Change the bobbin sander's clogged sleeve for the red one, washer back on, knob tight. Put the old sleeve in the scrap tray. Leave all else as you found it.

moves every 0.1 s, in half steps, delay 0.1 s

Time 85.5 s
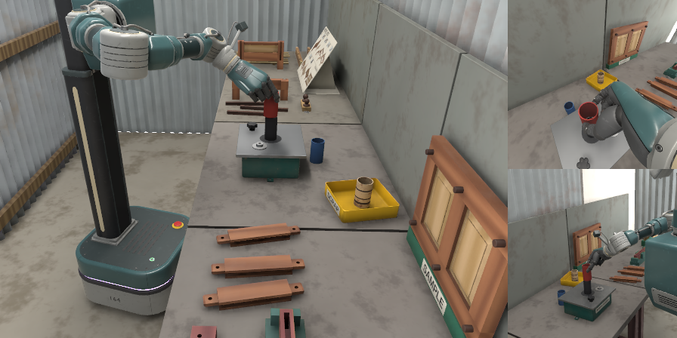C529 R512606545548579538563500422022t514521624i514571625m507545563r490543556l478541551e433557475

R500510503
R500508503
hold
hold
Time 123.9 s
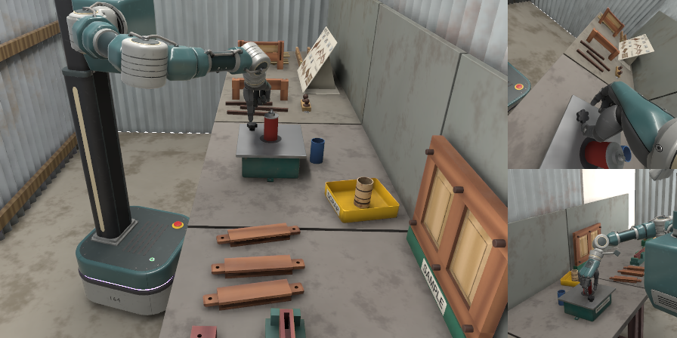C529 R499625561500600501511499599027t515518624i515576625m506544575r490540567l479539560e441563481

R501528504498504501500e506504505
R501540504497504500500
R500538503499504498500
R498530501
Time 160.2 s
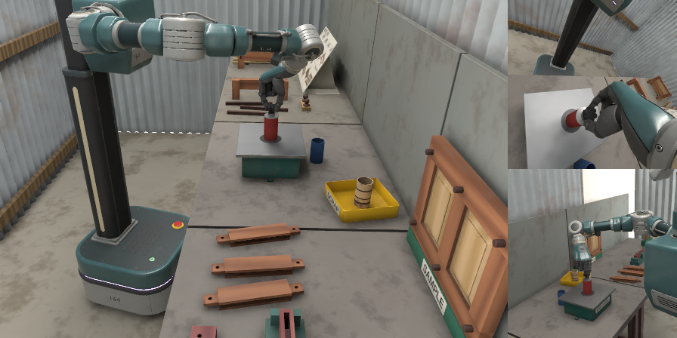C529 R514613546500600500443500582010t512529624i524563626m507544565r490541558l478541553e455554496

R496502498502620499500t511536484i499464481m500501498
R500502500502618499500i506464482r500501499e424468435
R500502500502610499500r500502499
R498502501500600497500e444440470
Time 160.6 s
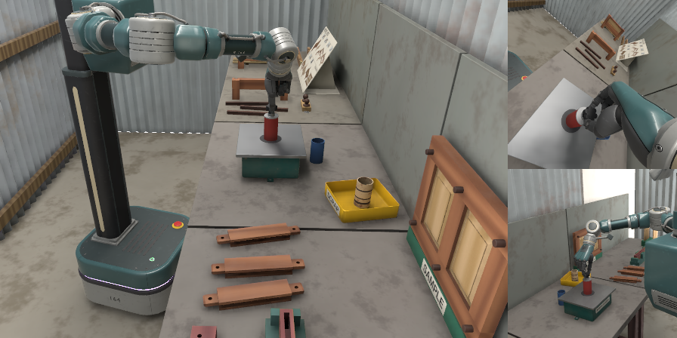C529 R514613545499600500521501598011t514529624i516564625m507545562r490542556l478542551e441548482

R497502502500590497500
R497502502502580499500e479414511
R498502504500570500500
R497502502500560500500
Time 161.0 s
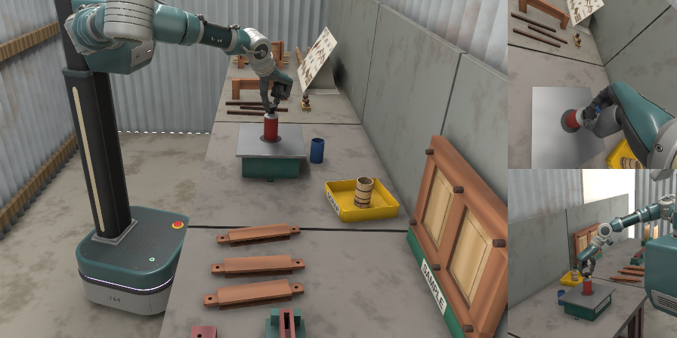C529 R514613545500600501572500569011t515529624i516564625m507545562r490543556l478542551e436532484

R497502502500554500500e505436539
R497502502500554500500e505474519
R497502502500556500500e506512498
R497502502499560498500e511540484
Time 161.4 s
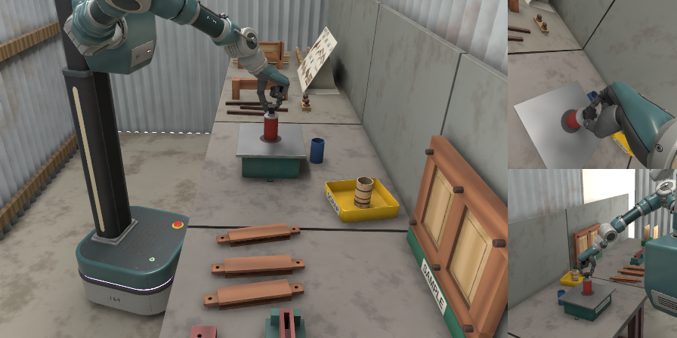C529 R514613545499600500593500537011t514529624i516564625m507545562r490543556l478542551e436524488

R497502502499566498500e517548487
R500502503500570500500
R500502503500572500500
R498500504500572500500
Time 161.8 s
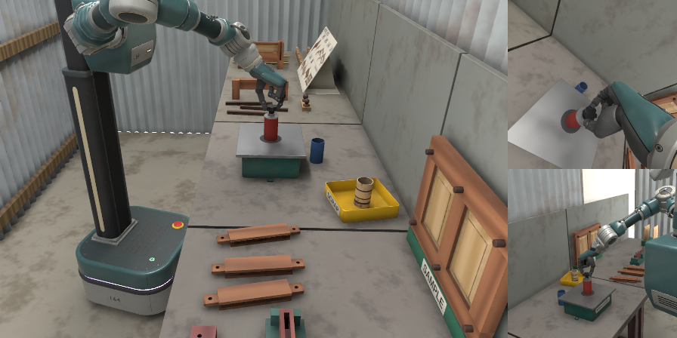C529 R514613545500600501600500493011t515528624i516564625m507545562r490543556l478542551e441530489

R498502504500572500500e543492545
R498502504500570500500
R498500504498570501500t509537483
R498502504498572501500
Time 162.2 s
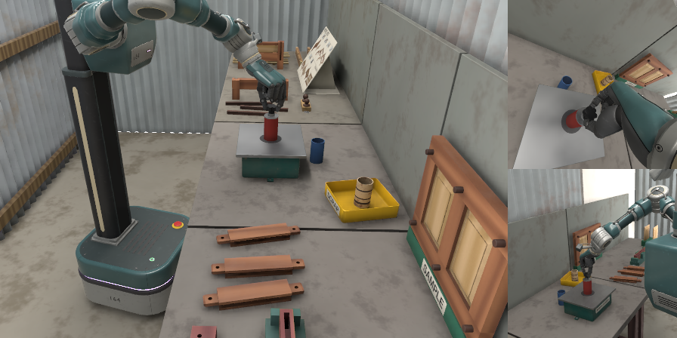C529 R514613545501600501585500447011t514529624i516564625m507545562r490543556l478542551e449529498

R498502504498572501500e541502554
R498502504500572500500
R499500506501570502500
R499502506501570502500
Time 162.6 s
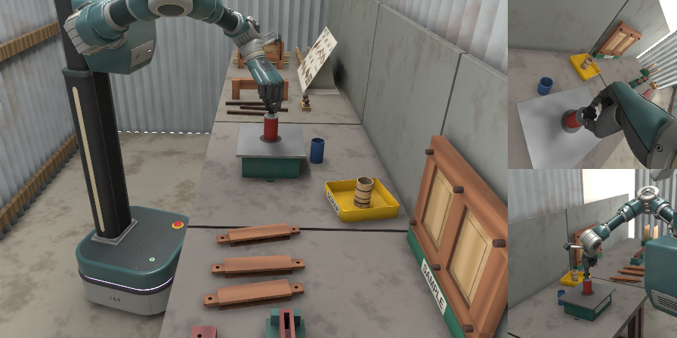C529 R514613545501600500550500413011t516529624i516564625m507545562r490543556l478542551e456530507

R499502506501572502500e533516546
R498502504498572501500
R498502504498572501500
R498502504501570502500
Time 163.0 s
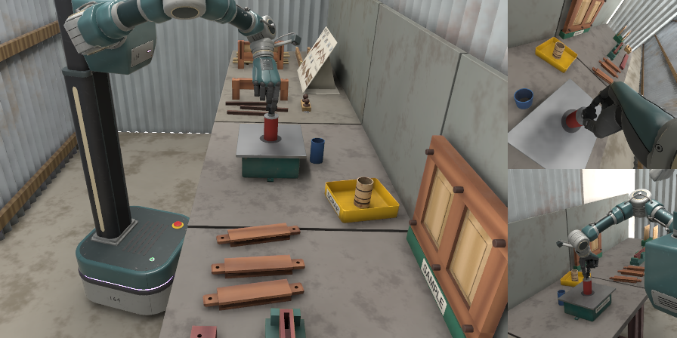C529 R514613545501600500504499400011t516529624i516564625m507545562r490543556l478542551e462533515

R498502504501570502500e521516534
R498502504501558502500
R499500506500534500500
hold
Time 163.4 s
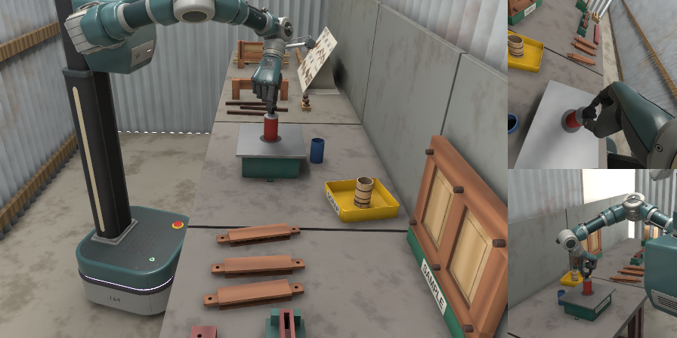C529 R514613545500600499462500408011t516529624i516564625m507545562r490543556l478542551e465535520

hold
R500500503501500502500t505530488i505470487
R500498503t502512497i501488497
R498498504501498502500t500499500i501500500
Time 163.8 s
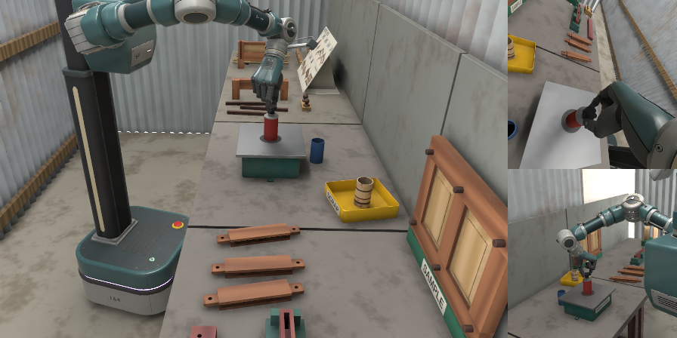C529 R514613545500600500460500408011t516528624i515564625m507545562r490543556l478542551e465535520

Ri501501500
R498498504500496500500t501498500i501501500
R500498503500492500500t500498500i500501500
R498498501500476500500t500495500i500504500m500500501r500499501l500500501
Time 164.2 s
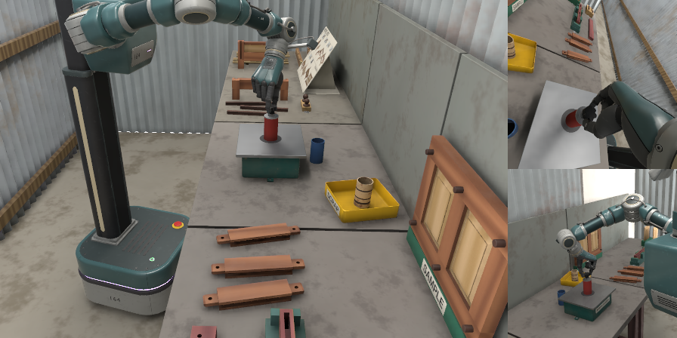C529 R514613545500600500462500408015t516526624i516567626m507545562r490543556l478542551e465535520

R498498501500456500500t499491500i499510499m500499506r500498504l501498503
R498498501499428498500i499511499l500499503e479474476
R498500501499406498500i499505499m500500506r500499506l501498505
R498498501499394498500m499500506l500500503
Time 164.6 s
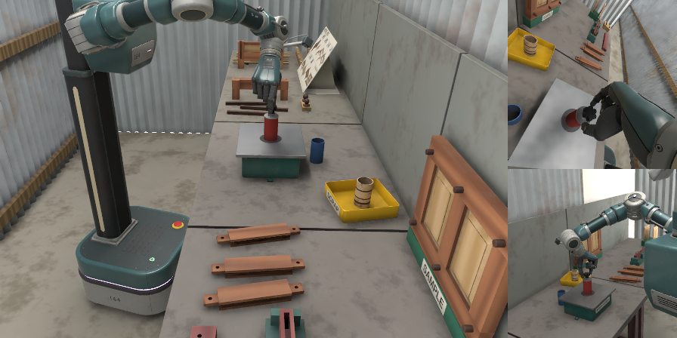C529 R514613545500600500489500401026t516519624i515576625m507544567r490541559l478540553e463532517

R498498501500392500500i500498500m499500505r500500502l500500503e456476440
R500500503500394500500r500500502l500500502
R500498503497394500500m500500502e446488430
R500500503499392498500t500501500r500500502
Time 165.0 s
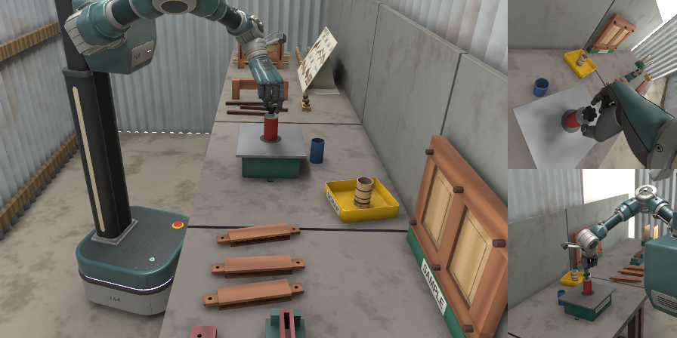C529 R514613545500600500566501425028t515517624i515576625m506544573r490541563l478540558e451527502

R498498501499392498500r500500502l501500501e436508423
R498500501500392500500
R498498501500400500500r500499501e446514443
R500498500500434500500l500499501
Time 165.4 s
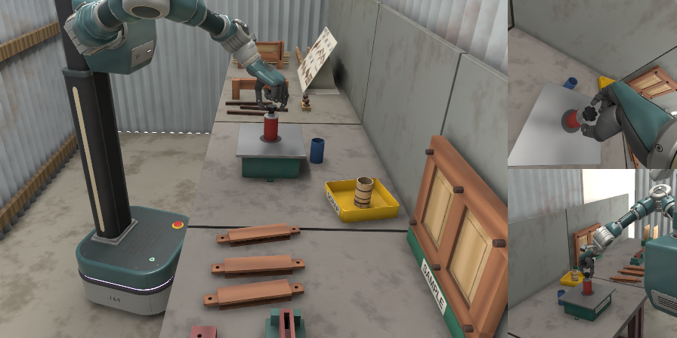C529 R513613546500600500600500491027t515518624i515576625m506544574r490541565l479540559e439529488

hold
hold
hold
hold
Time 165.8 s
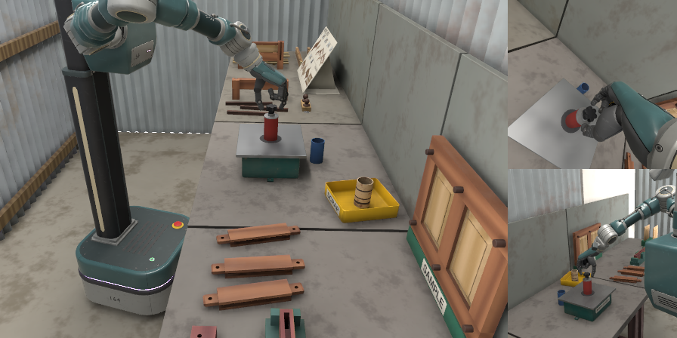C529 R514613546500600500599500511027t515518624i515576625m506544574r490540566l479539560e438529486

hold
Rt500502500i500498500
Rt500505500i500496500
hold
Ri500496500
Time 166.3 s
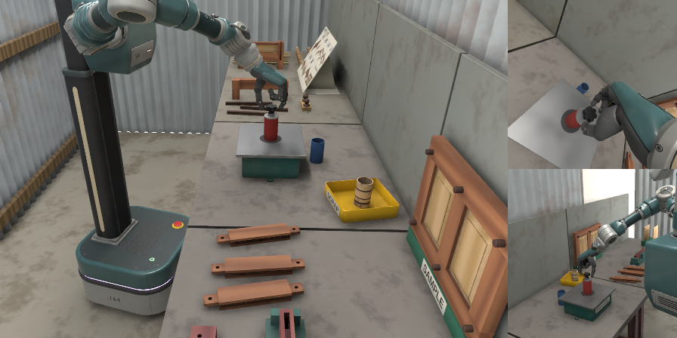C529 R514613545500600500599500510022t516521624i515573625m506544574r490540566l479539560e438529486

Rt500503500i500496500
Rt500503500
Rt500503500i500496500
Rt500503500
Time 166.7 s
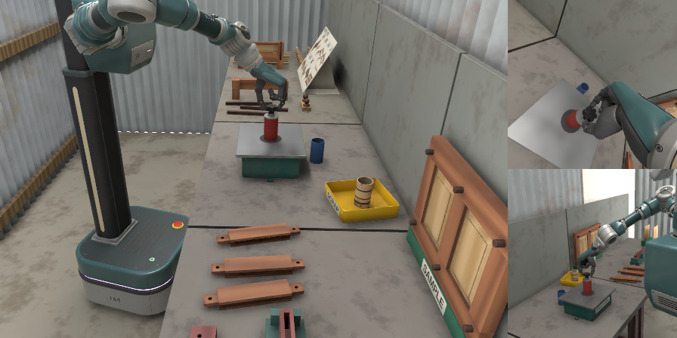C529 R514613545500600500599500510017t516525624i515570625m506544574r490540566l479539560e438529486

Rt499504500i499496500
hold
Rt500499500i500496500
Rt500507498i501493498
Rt502522493i504480493m500500497r500501498l500501498
Rt504535486i506468486r500500497l501500497
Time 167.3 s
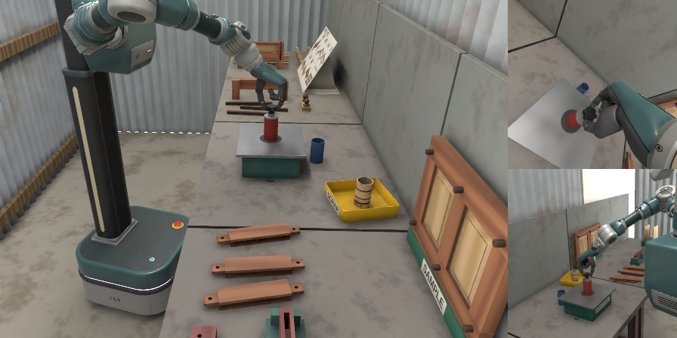C529 R514613545500600500599500510012t515528624i516565625m506544573r490540565l479539559e438529486

R498498504500504500500t504537484i506466484m500500497l501501497
R498500504500522500500t503531487i505471487m500500497r500500497l501501497
R500500503500544500500t504532486i505469486m500500497r500500497
R500500503500562500500t506534485i506467485m500500497l500500498e532494531
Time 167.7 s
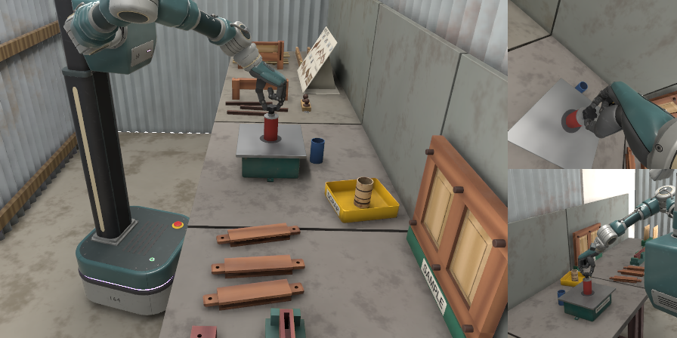C529 R514613546500600500600500496010t512529623i516565625m506544569r491540561l479540555e440529488

R498500501500568500500t509535484i506466484m500500497r500500497l500500498
R498502501500570500500t511535484m500500497l500500498
R497502500500572500500t515535484m500500497r499501497l500501498e543494550
R496502498500574500500t518536484m500500497l500501498
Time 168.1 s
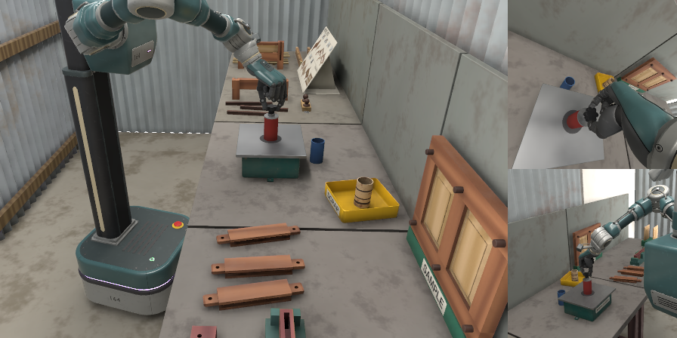C529 R514613546500600501588500452008t503530622i517563624m506544566r490540558l479540553e447528496

R495502496498572501500
R492502496500556503500t518537485i505466483m500501498r500501499l500501499
R494498502500482500500e490500487 B500500500
hold
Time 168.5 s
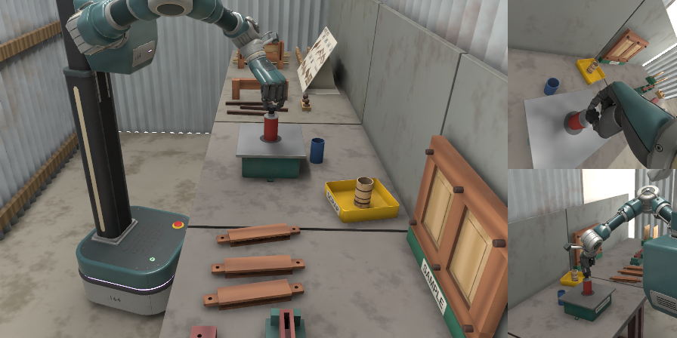C529 R515613546501600500572499431002t496535620i518559624m506545563r490541557l478542551e452528502

Rt522534486i505468483r500501499
hold
Rt519536485i505465481r500501499
R500500503500500500500
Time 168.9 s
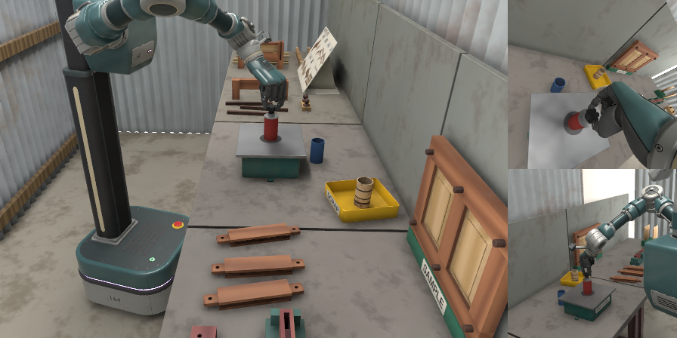C529 R515613546502600501579499439004t498533621i518561625m506545563r490542556l478542551e450528500

hold
hold
hold
Rt514528491i503474488
Rt504509499i500492498
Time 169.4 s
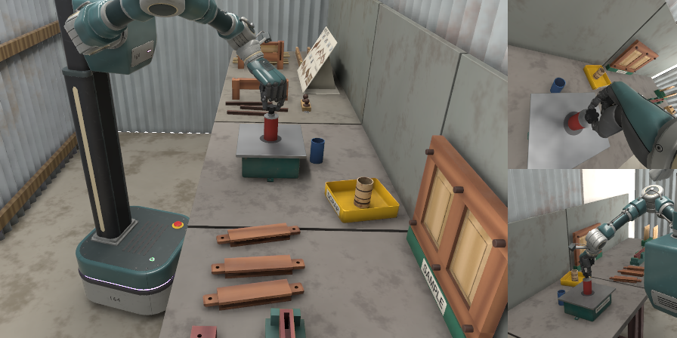C529 R515613547502600501579499439006t497532621i517560625m506545563r490543556l478542551e450528500

Rt501500500i500501500
Rt501499500
Rt501498500i500502500
Rt501498500i500502500
Rt506493501i500507500m500499502r500499502l500499501
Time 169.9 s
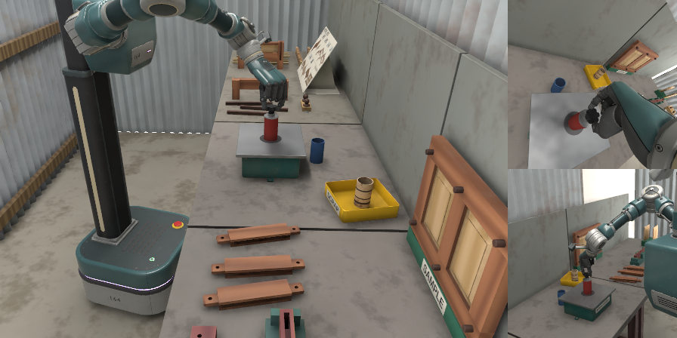C529 R515613547502600501579499439009t496529621i518563625m506545563r490543556l478542551e450528500

Rt514487502i499515500m500499506r500499504l500498503
R498498501t517484502i498519500l501497504
Rt514490502i498510500m500500506r500499506l501499505
Rt506498501i498501500m500500506
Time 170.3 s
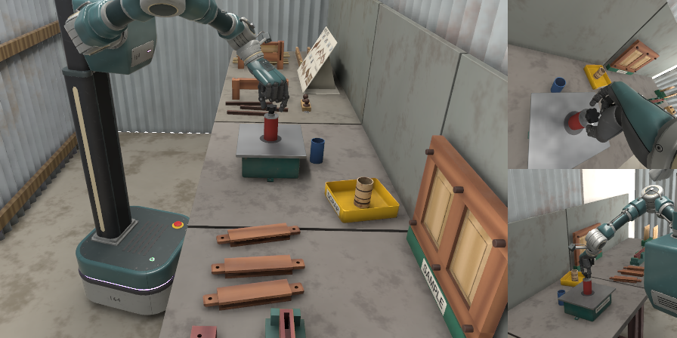C529 R515613547502600501579499439028t508518623i517577625m506544568r490541559l478540554e450528500

Rr500499505l500500503
R500494503m500500503r500500502
R497478502500502500500r500500502l500500502
R494462499503504498500t500501500
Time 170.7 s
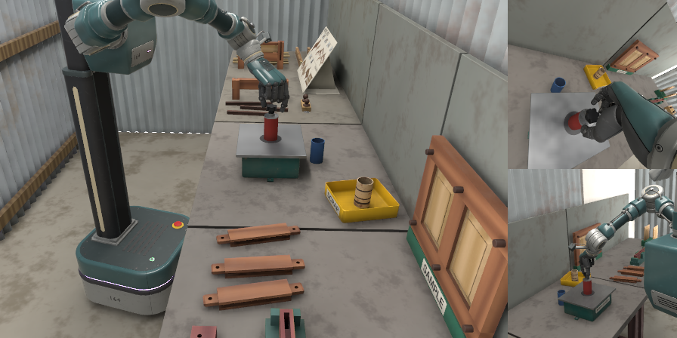C529 R515613547502600501579499439031t515515624i515578625m506544573r490540565l479539558e450528500

R493458498511510491500
R493460498517516487500
R493464498521520481500
R492464499521522479500e472492476
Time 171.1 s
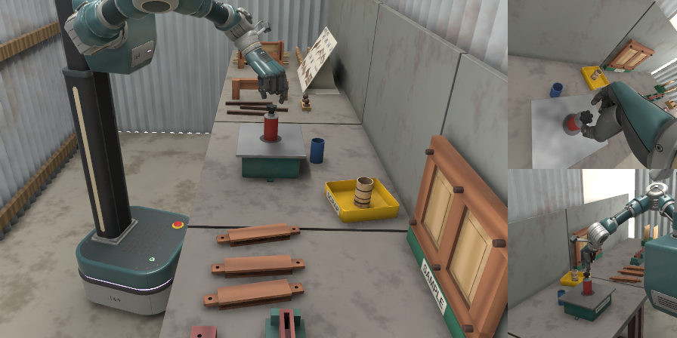C529 R514604546509599509574500432030t515516624i515578625m506544574r490540566l478539559e445526495

R489466499521522479500e472494476
R487464500520520477500
R484466499520520477500
R482468499517520477500
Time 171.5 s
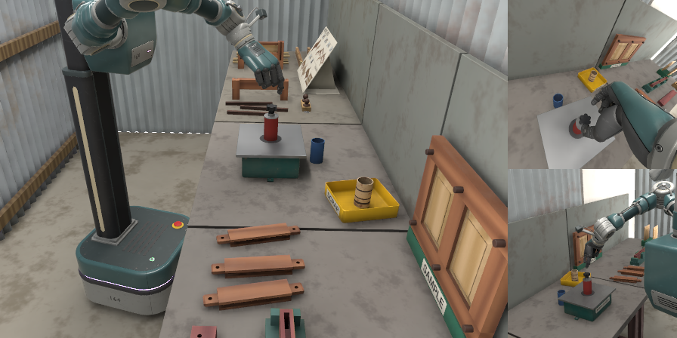C529 R513597546526594521563500422030t515516624i515578625m506544574r490540566l479539559e439525490

R479470499517520477500
R477472500515520476500
R478478501513516480500
R482484503509512485500
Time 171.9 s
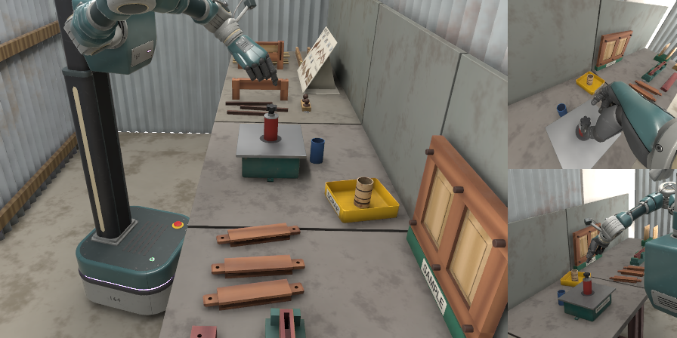C529 R510591545544586526551500414030t515516624i515578625m506544574r490540566l479539559e435525487

R490492503505506491500
hold
hold
hold
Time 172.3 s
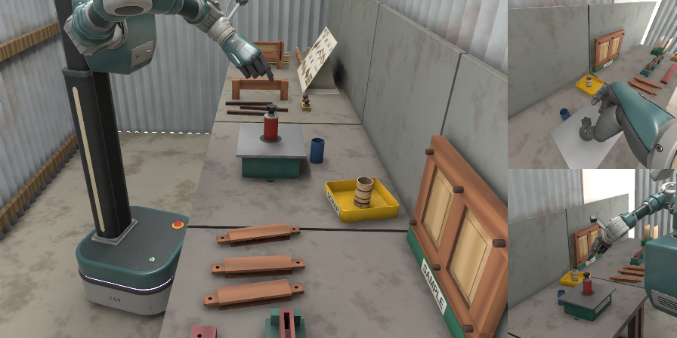C529 R508589546550582528548500412030t515516624i515578625m506544574r490540566l479539559e434526486

hold
hold
hold
hold
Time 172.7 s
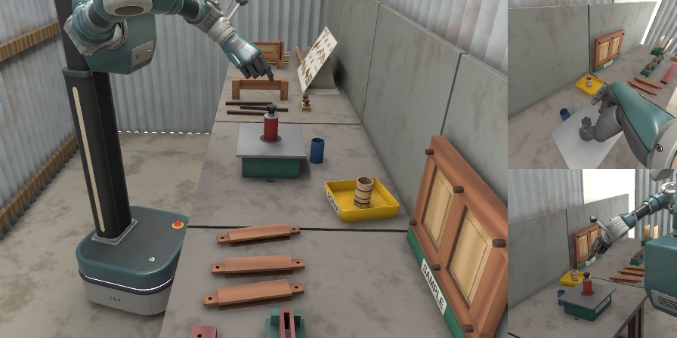C529 R508589546550582528548500412030t515516624i515578625m506544574r490540566l479539559e434526486

hold
hold
hold
hold
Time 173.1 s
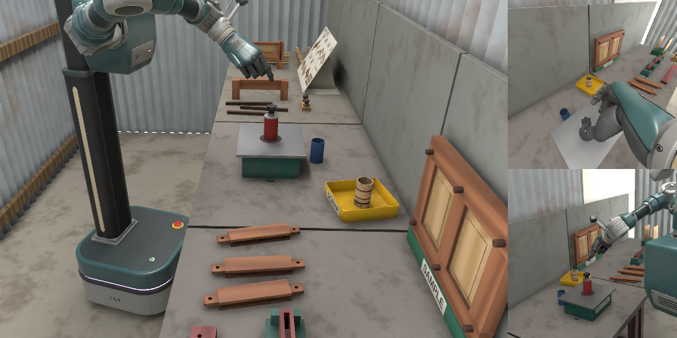C529 R508589546550582528548500412030t515516624i515578625m506544574r490540566l479539559e434526486

done
